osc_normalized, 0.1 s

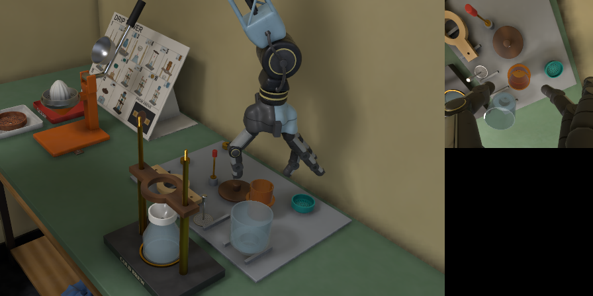R 802 108 140, -1 0 -100, 100 -8 -1, 95, tips 0 -62 176, 30 123 158, 0 57 178, -30 122 159. Base. Camera 448 -808 771, 23 83 -51, 97 -23 6

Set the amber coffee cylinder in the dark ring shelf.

[-0.005, 0.002, -0.027, 0.000, 0.000, 0.000, -0.01, 0.000, 0.024, 0.000, 0.000, 0.000, 0.000, 0.000, -0.025, 0.003, 0.000, 0.000, 0.000, 0.000, 0.000, 0.000]
